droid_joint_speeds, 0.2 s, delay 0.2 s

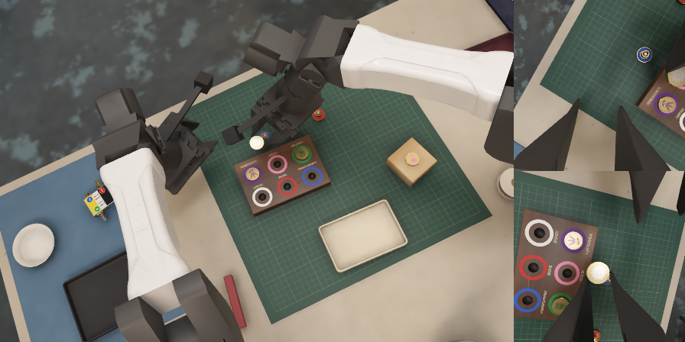R joints 32 46 54 62 81 109, 486 50 83, 17 30 -94, 95 21 24, 24. L joints 10 37 70 57 73 112, 548 127 88, 21 -34 -92, -97 -20 -15, 44. Camera 175 161 853, 32 -9 -94, -55 -83 -11

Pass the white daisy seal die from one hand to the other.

[0.22, 0.17, 0.00, 0.16, -0.13, -0.11, 0.72, -0.26, -0.36, 0.32, 0.31, 0.13, -0.56, 0.00]
